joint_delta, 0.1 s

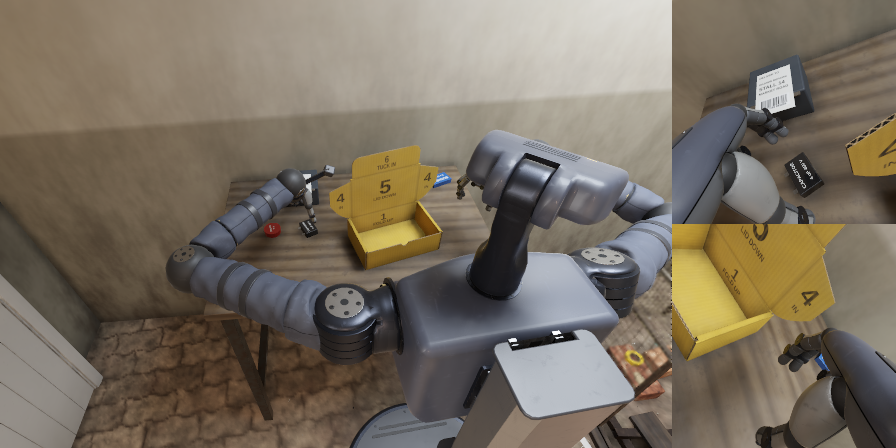R joints 68 65 -59 117 78 -67 12, 505 -225 143, 2 0 -100, 79 61 1, 70, tips 15 4 124, 24 89 125, 6 89 125, -10 40 66, -22 39 59. L joints 85 60 -85 107 60 -62 67, 595 249 119, 5 -22 -97, -99 -17 -1, 81, tips 15 2 124, 24 -94 125, 6 -95 126, -10 -40 66, -21 -39 60. Torso joints 663. Base. Camera -278 274 873, 72 -9 -69, -16 -99 -4

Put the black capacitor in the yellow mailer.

R489529507527460513579501t500500500i500500500m500500500r500500500l500500500 L478463496453447482586501t500500500m500500500r500500500l500500500
